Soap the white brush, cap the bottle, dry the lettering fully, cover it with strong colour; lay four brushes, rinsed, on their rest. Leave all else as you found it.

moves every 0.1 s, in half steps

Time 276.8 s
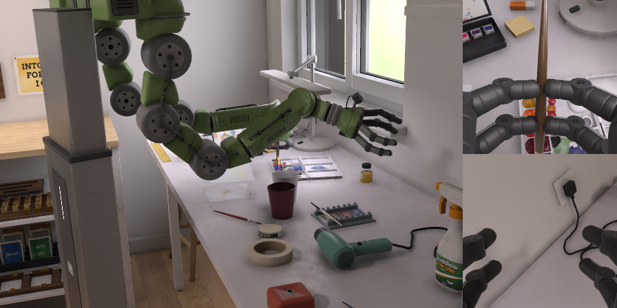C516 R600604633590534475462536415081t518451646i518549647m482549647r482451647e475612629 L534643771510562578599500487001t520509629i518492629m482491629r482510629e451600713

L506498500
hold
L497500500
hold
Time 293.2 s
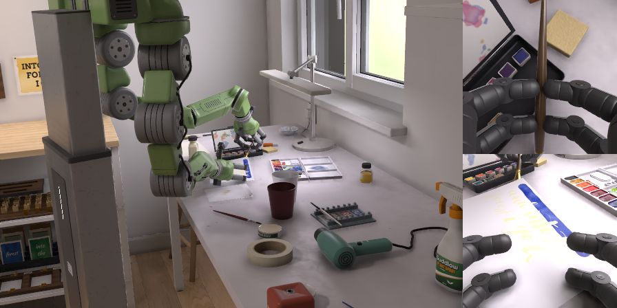C516 R492658742541536584590500456046t518469631i518531631m482531630r482469630e453621616 L512653806521585549589505454002t518509630i518492631m482491629r482510629e436604731

L503498506
Rr500488504 L507498510
L510498513
L513498516
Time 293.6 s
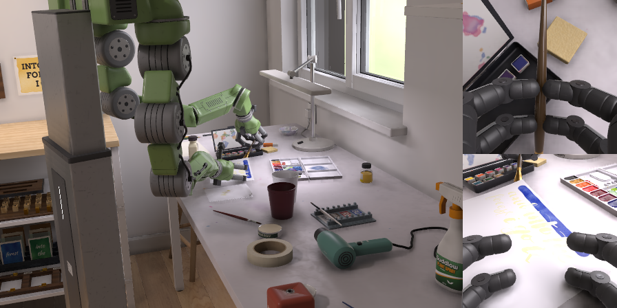C516 R492658742541536584590500456046t518469631i518531631m482531630r482469631e453621616 L513652808521584549589505454002t518509630i518492631m482491630r482510630e438603732

L514500517m500529477r500471477
L516500516
L516500516
L514502517
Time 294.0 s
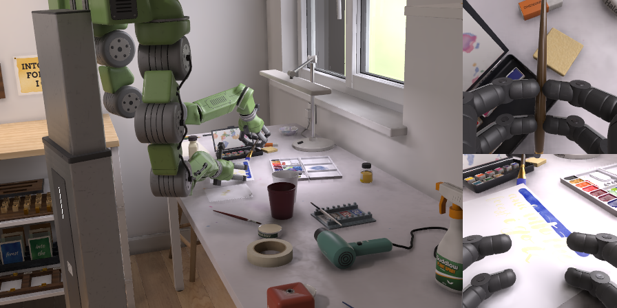C516 R492658742541536584590500456046t518469631i518531631m482531630r482469631e453621616 L517652811521585549589505454002t518509630i518492631m482491630r482510630e441601735

L516500518
L514498517
L511494514
L507488510
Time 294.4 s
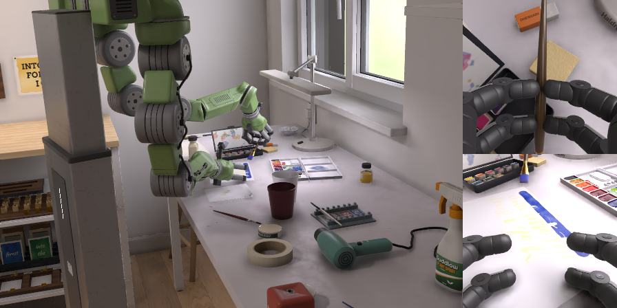C516 R492658742541536584590500456046t518469631i518531631m482531630r482469631e453621616 L519651814521585549589505454002t518509630i518492631m482491630r482510630e444599737

L504480507
Rm500502502 L503480506
L501484504
L500492503
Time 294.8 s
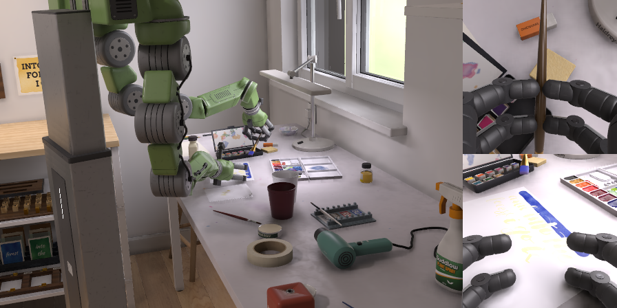C516 R492658742541536584590500456046t518469631i518531631m482531630r482469631e453621616 L520647815521584549589505454002t518509630i518492631m482491630r482510630e445597738

hold
hold
hold
hold
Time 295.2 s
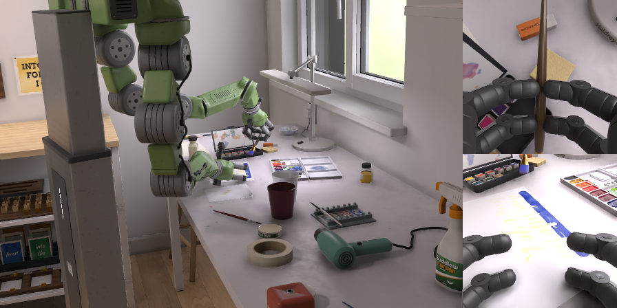C516 R492658742541536584590500456046t518469631i518531631m482531630r482469631e453621616 L520647815521584549589505454002t518509630i518492631m482491630r482510630e445597738

L501504504
hold
hold
Rm500503502
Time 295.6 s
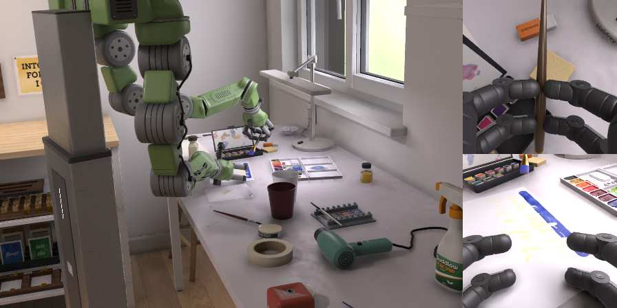C516 R492658742541536584590500456046t518469631i518531631m482531631r482469631e453621616 L520647815521584549589505454002t518509630i518492631m482491630r482510630e445597739

hold
L499500499500498500500
L497496486501488499500
Rr500488504 L494492469504480496500
